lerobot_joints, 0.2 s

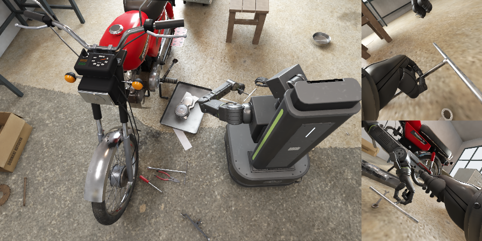R joints 49 48 -88 91 13 19 55, 493 -62 136, 16 64 -75, 49 61 62, 0, tips 54 81 67, 20 68 88, 4 71 94, -11 65 89, -27 57 77. L joints 43 30 -72 81 63 -37 11, 507 34 50, -18 -24 -95, -80 60 0, 0, tips 14 -33 89, 16 -46 91, 5 -37 53, -9 -36 47, -18 -36 43. Torso joints 38. Base. Camera -515 434 1551, 47 5 -88, -3 -100 -7
{"right_j1.pos": 49.4, "right_j2.pos": 47.6, "right_j3.pos": -88.0, "right_j4.pos": 90.8, "right_j5.pos": 13.3, "right_j6.pos": 18.9, "right_j7.pos": 54.7, "right_grip.pos": 0, "right_thumb_x.pos": 54.2, "right_thumb_y.pos": 80.6, "right_thumb_z.pos": 66.5, "right_index_x.pos": 19.8, "right_index_y.pos": 67.8, "right_index_z.pos": 87.7, "right_middle_x.pos": 3.9, "right_middle_y.pos": 70.9, "right_middle_z.pos": 93.6, "right_ring_x.pos": -11.0, "right_ring_y.pos": 65.5, "right_ring_z.pos": 88.6, "right_little_x.pos": -26.6, "right_little_y.pos": 57.4, "right_little_z.pos": 76.8, "left_j1.pos": 43.3, "left_j2.pos": 30.0, "left_j3.pos": -72.0, "left_j4.pos": 80.7, "left_j5.pos": 62.7, "left_j6.pos": -37.0, "left_j7.pos": 11.3, "left_grip.pos": 0, "left_thumb_x.pos": 13.8, "left_thumb_y.pos": -32.7, "left_thumb_z.pos": 88.9, "left_index_x.pos": 15.6, "left_index_y.pos": -46.4, "left_index_z.pos": 91.1, "left_middle_x.pos": 5.4, "left_middle_y.pos": -37.4, "left_middle_z.pos": 53.1, "left_ring_x.pos": -8.7, "left_ring_y.pos": -35.5, "left_ring_z.pos": 46.9, "left_little_x.pos": -18.4, "left_little_y.pos": -35.5, "left_little_z.pos": 42.8, "t1.pos": 38.1, "forward.pos": 0.0, "left.pos": 0.0, "turn_left.pos": 0.0}

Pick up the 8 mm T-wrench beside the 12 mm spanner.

{"right_j1.pos": 49.4, "right_j2.pos": 47.6, "right_j3.pos": -88.0, "right_j4.pos": 90.8, "right_j5.pos": 13.4, "right_j6.pos": 18.9, "right_j7.pos": 54.7, "right_grip.pos": 0, "right_thumb_x.pos": 54.2, "right_thumb_y.pos": 80.6, "right_thumb_z.pos": 67.3, "right_index_x.pos": 19.8, "right_index_y.pos": 67.7, "right_index_z.pos": 87.7, "right_middle_x.pos": 3.9, "right_middle_y.pos": 70.7, "right_middle_z.pos": 93.6, "right_ring_x.pos": -11.0, "right_ring_y.pos": 65.4, "right_ring_z.pos": 88.6, "right_little_x.pos": -26.6, "right_little_y.pos": 57.3, "right_little_z.pos": 76.8, "left_j1.pos": 43.4, "left_j2.pos": 30.3, "left_j3.pos": -71.7, "left_j4.pos": 80.8, "left_j5.pos": 65.0, "left_j6.pos": -37.0, "left_j7.pos": 10.1, "left_grip.pos": 0, "left_thumb_x.pos": 19.7, "left_thumb_y.pos": -56.7, "left_thumb_z.pos": 69.3, "left_index_x.pos": 22.3, "left_index_y.pos": -21.7, "left_index_z.pos": 68.4, "left_middle_x.pos": 5.4, "left_middle_y.pos": -37.5, "left_middle_z.pos": 53.1, "left_ring_x.pos": -8.4, "left_ring_y.pos": -35.3, "left_ring_z.pos": 47.2, "left_little_x.pos": -18.0, "left_little_y.pos": -35.1, "left_little_z.pos": 43.1, "t1.pos": 38.1, "forward.pos": 0.0, "left.pos": 0.0, "turn_left.pos": 0.0}
